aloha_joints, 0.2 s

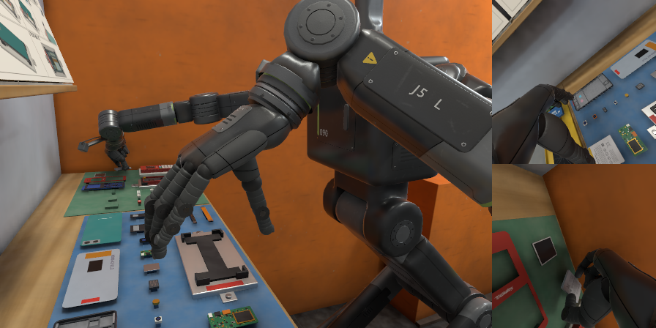R joints 84 37 -91 30 45 -82 59, 574 -588 19, -40 -21 -89, 40 -92 3, 17, tips 17 24 107, 17 68 108, 6 45 64, -10 42 58, -22 41 53. L joints 45 64 -17 127 61 -96 40, 432 318 166, -1 0 -100, -100 0 1, 96, tips 15 12 123, 21 -106 124, 4 -106 125, -13 -107 122, -28 -104 102. Torso joints 248. Base. Camera 503 635 316, -30 -93 -23, -95 30 3
[0.785, 1.113, -0.302, 2.210, 1.071, -1.668, 0.700, 1.00, 0.015, 0.012, 0.123, 0.021, -0.106, 0.124, 0.004, -0.106, 0.125, -0.013, -0.107, 0.122, -0.028, -0.104, 0.102, 1.466, 0.640, -1.580, 0.528, 0.783, -1.436, 1.030, 0.18, 0.017, 0.024, 0.107, 0.017, 0.068, 0.108, 0.006, 0.045, 0.064, -0.010, 0.042, 0.058, -0.022, 0.041, 0.053, 0.248, 0.000, 0.000, 0.000]

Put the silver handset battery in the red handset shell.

[0.784, 1.113, -0.302, 2.210, 1.071, -1.668, 0.700, 1.00, 0.015, 0.012, 0.123, 0.021, -0.106, 0.124, 0.004, -0.106, 0.125, -0.013, -0.107, 0.122, -0.028, -0.104, 0.102, 1.481, 0.719, -1.584, 0.705, 0.768, -1.453, 1.032, 0.02, 0.018, 0.027, 0.105, 0.018, 0.064, 0.107, 0.006, 0.044, 0.065, -0.010, 0.041, 0.058, -0.021, 0.041, 0.053, 0.249, 0.000, 0.000, 0.000]
